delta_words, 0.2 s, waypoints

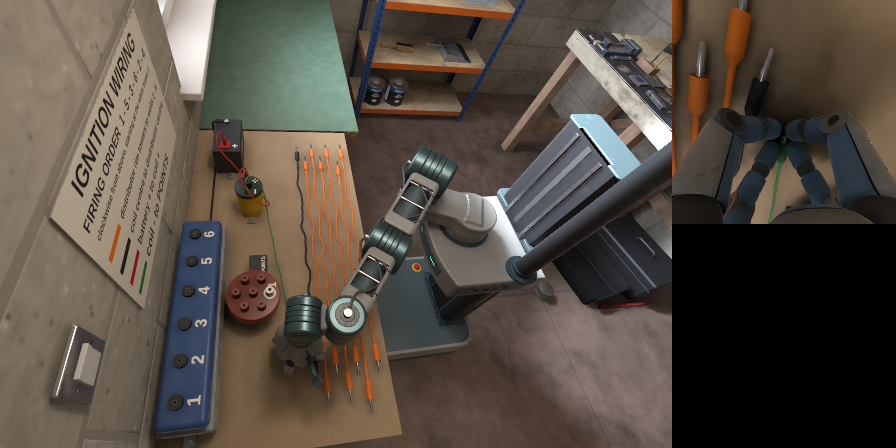R 24 876 195, 0 100 0, -94 0 34, 15, tips 0 -18 155, 16 0 154, 0 16 155, -19 0 156. Base. Camera 1715, 11 83 55, 99 -14 0

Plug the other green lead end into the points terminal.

R right 1 near 1 cw 2 close 2t500500500i500500500m500497499r504500498 B500500500
